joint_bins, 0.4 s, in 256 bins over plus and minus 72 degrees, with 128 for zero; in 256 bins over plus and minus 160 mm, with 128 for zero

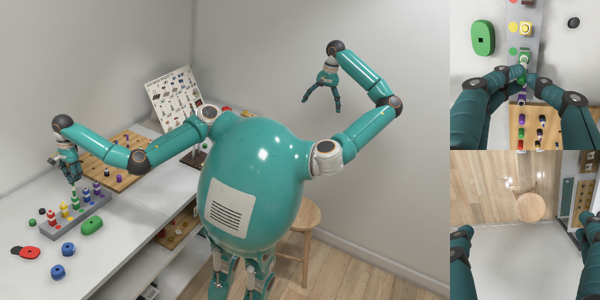R joints 115 51 -52 99 119 -115 -6, 361 -89 1233, 0 0 -100, 0 100 0, 126, tips 0 -75 146, 12 74 147, -12 74 147. L joints -64 19 95 76 -111 109 -9, -392 592 965, -2 -2 -100, -2 100 -2, 2, tips 0 9 146, 12 -9 147, -12 -10 147. Torso joints 475. Base. Camera -1104 -435 1896, 74 39 -55, 52 -85 9

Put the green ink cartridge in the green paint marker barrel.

128 128 128 128 128 128 128 255 128 128 128 128 128 128 128 128 128 131 126 124 128 126 123 127 0 128 128 128 128 128 128 128 128 128 128 128 128 128
